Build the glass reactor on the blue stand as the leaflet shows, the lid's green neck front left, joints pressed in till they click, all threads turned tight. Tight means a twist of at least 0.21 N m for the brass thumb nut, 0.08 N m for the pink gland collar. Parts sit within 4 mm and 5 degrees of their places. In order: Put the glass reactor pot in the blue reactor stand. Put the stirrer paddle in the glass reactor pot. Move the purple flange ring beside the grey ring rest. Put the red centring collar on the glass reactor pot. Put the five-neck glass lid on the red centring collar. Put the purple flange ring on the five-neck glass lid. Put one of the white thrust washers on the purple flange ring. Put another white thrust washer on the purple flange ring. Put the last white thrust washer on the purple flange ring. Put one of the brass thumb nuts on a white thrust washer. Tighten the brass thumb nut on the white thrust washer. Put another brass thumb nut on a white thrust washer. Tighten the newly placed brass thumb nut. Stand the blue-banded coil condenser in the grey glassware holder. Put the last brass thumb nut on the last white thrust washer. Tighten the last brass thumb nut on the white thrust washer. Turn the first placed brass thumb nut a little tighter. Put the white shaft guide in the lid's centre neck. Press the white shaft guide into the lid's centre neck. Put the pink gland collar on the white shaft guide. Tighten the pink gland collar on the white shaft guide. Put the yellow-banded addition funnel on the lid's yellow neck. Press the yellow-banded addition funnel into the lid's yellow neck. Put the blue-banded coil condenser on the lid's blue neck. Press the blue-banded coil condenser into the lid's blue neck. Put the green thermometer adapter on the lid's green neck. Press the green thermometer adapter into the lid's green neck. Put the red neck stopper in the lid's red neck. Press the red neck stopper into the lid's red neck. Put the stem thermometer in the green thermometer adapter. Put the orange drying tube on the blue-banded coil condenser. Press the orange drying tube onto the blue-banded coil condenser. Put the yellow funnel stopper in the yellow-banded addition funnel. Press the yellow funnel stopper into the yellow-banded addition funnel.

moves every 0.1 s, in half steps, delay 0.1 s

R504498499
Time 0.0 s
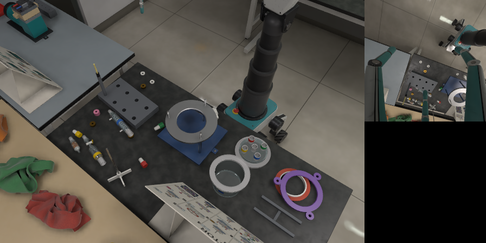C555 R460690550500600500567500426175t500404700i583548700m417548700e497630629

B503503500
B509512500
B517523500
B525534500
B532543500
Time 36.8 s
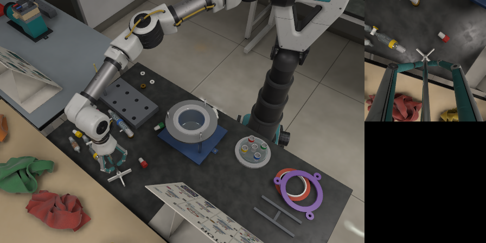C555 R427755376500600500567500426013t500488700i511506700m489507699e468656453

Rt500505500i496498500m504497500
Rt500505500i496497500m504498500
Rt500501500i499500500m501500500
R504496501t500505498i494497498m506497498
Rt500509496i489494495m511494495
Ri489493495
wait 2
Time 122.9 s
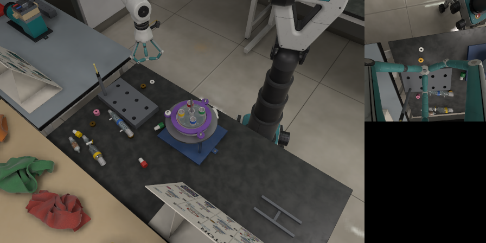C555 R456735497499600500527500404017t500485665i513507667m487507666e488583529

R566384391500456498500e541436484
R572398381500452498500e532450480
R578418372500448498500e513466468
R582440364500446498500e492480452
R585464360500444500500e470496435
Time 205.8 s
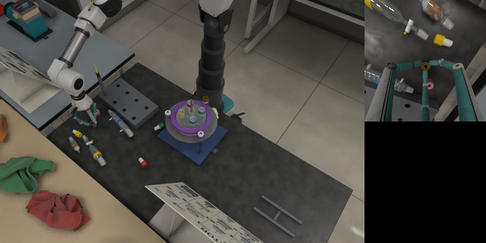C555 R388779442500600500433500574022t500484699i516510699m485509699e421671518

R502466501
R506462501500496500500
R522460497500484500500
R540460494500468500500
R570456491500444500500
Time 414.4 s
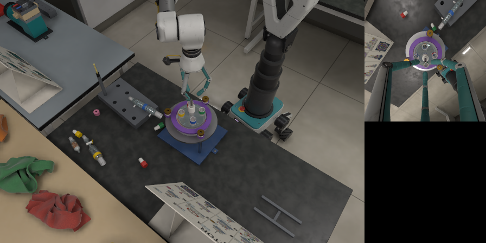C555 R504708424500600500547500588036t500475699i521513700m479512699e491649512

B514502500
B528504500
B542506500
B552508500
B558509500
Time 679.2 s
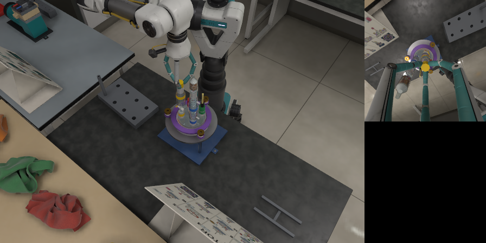C555 R493692424501600500513500599017t500486699i513508698m487508698e424637476

hold
R504510499
R504498499
R504494499
R502490501
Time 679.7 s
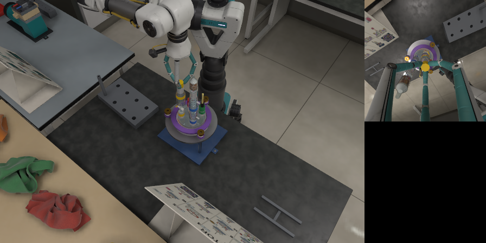C555 R493692423500600501513499599017t500486698i513508698m487509698e425637476

hold
hold
hold
hold
hold
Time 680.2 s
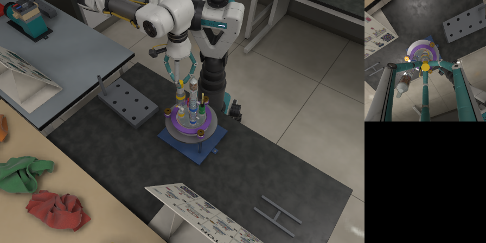C555 R493692423500600501513499599018t500486699i513508699m487509699e425637476

hold
hold
R504490501
R504488501
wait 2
R505492503t500521492i475484488m525484488
R505496503t500509497i489493496m511493496
Rt500499500i501500500m499500500
Rt500499500i501501500m499501500
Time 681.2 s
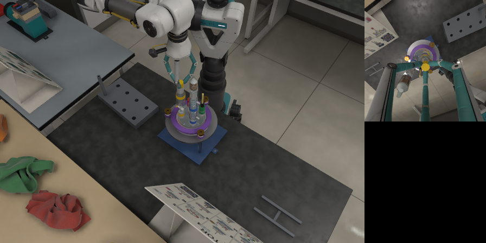C555 R493691423500600501513499599019t500485699i514509699m486509699e425637476

R502496501t500499500i501501500m499501500
Rt500499500i501501500m498501500
Rt500496500i503502500m496502500
Rt500494500i504502500m496502500
Rm497501500
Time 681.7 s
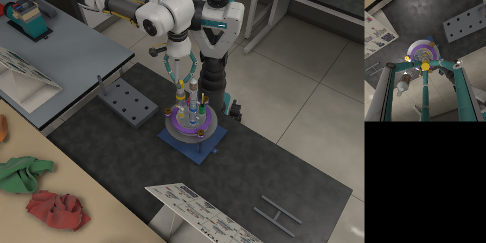C555 R493691423500600501513499599027t500481699i517511699m482511699e425637476

Rm498500500
Ri501500500
Rt500499500
R502500501
R502502501
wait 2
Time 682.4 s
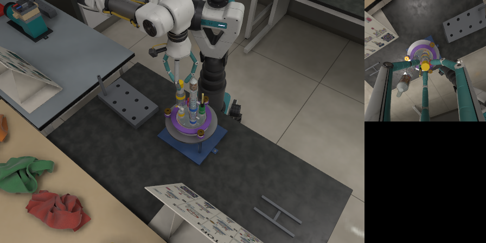C555 R493691423500600501513499599034t500476699i520512700m480512699e424637476

R504500501
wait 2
R502490501t500495500i505502500m495502500
R502478501t500490500i510505500m491505500
R502464501t500488500i511506500m489506500
R503456503
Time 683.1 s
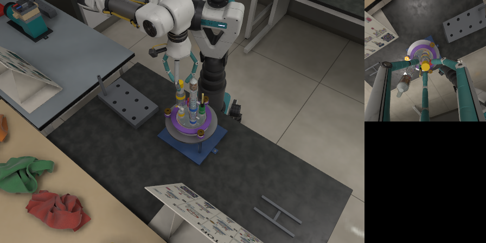C555 R493690423500600501513499599049t500469699i527515700m474515699e425636476

R503460512i503502500m497502500
R504470526
R504480550
R503488578
R504490606e461494557
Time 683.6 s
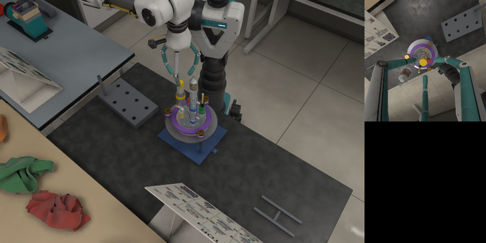C555 R493684428500600501513499599060t500463699i531518700m469518699e424634480

R504492625e458494564
R504494625e461494565
R503496613
R503498586
R505496561
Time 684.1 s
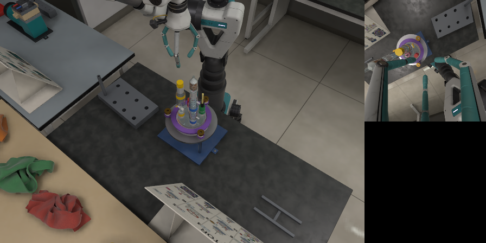C555 R493683450500600500513500599060t500463699i531518700m469518699e417632491

R504498534
R504498517
hold
hold
hold
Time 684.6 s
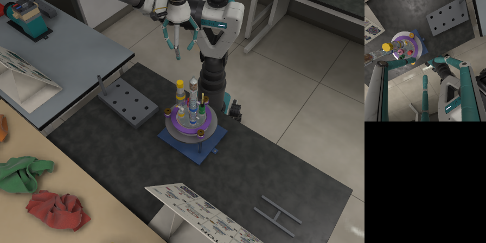C555 R493683456500600501513499599060t500463699i531518700m469518699e416632493

hold
hold
hold
hold
hold
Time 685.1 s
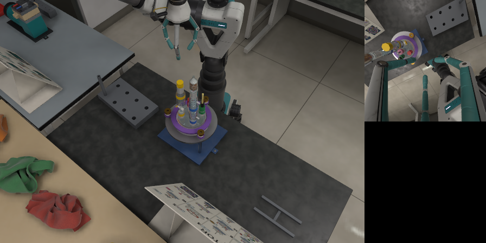C555 R493683456500600501513499599060t500463699i531518700m469518699e416632493

hold
hold
hold
hold
hold
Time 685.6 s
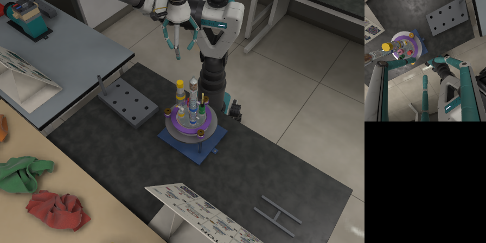C555 R493683456500600501513499599060t500463699i531518700m469518699e416632493

done
